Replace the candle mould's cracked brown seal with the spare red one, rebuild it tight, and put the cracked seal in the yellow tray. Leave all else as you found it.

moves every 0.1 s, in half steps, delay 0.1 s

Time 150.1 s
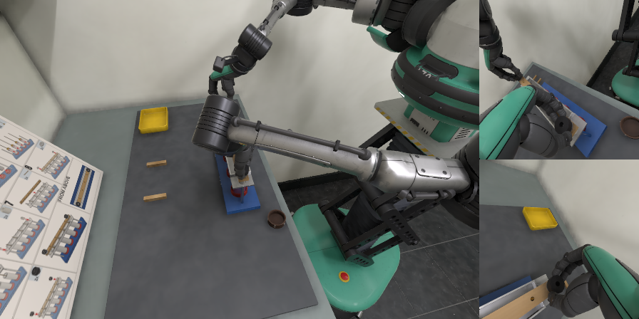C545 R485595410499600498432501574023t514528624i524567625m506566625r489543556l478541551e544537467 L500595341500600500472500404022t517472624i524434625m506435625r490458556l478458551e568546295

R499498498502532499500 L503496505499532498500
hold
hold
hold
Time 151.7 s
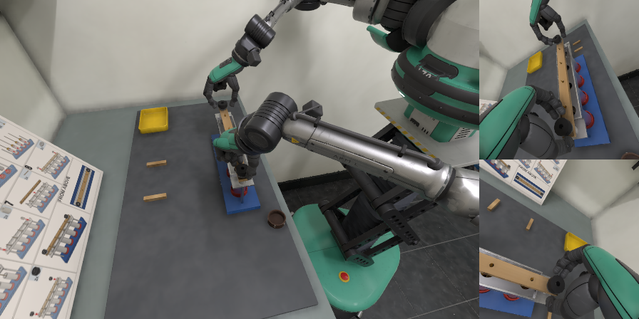C545 R485595410500600500400500492037t515521624i523573625m506573625r490541561l478540555e555537484 L500595341501600499558498419036t516479624i524428625m506428625r490460562l478460555e582543276

R499500503498408501500r500500502e522500522 L501500502501410502500r500500502
R498500501498410501500r500500502 L500500500501408502500r500500502
R498500501497410499500r500500502l500500501 L500498500500408500500l500500501
R497500499497406499500 L499500498500406500500r500500501l500500501
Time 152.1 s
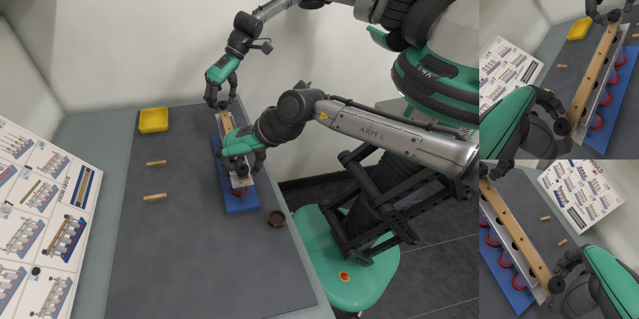C545 R485595410499600500424499435037t515521624i523573625m506573625r490541564l479539559e560538489 L500595341500600500595500468037t515479624i524427625m506428625r490460565l479461558e584536274

R497500499497404499500r500499501 L497500499497404499500
R499500498500398500500 L500500500497398499500
R500500500500392500500e447514435 L500500500497392499500e443496577
R500500500500388500500 L501500497497388499500
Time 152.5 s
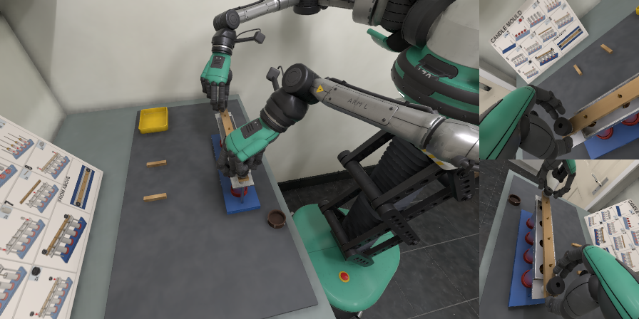C545 R485595410499600500480499402037t515521624i523573625m506573625r490540566l478539560e554542483 L500595341500600501594499533037t515479624i524427625m506428625r490460566l479461559e576536282

R497500499500386500500 L501500497497386499500
R499500498502394499500 L502500499499394498500e457514587
R501498497502414499500 L503500501498412497500
R502496499502440499500 L503498501498438497500
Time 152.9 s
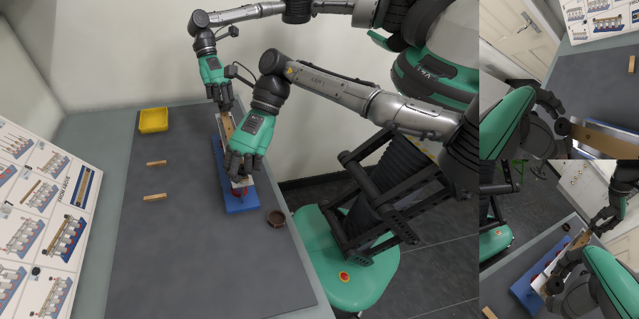C545 R485595410499600498553499415037t515521624i523573625m506573625r490540566l478539560e543544465 L500595341499600501546500589036t515479624i524427625m506428625r490460566l479461559e567537298

R501498502502470499500 L506500501499468498500
hold
R501500502
hold
